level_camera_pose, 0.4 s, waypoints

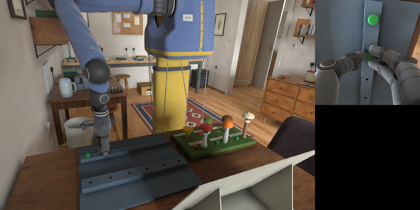R -221 496 708, -3 99 10, -38 -11 92, 4, tips 0 -14 176, 15 12 178, -15 13 178. Base. Camera 1293, 1 36 93, 100 -3 0
R445624427497599510462489592004t500500500i500500500m500500500 B500500500

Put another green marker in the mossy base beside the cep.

R445616427497599510462490592000t500507497i500496499m500492497
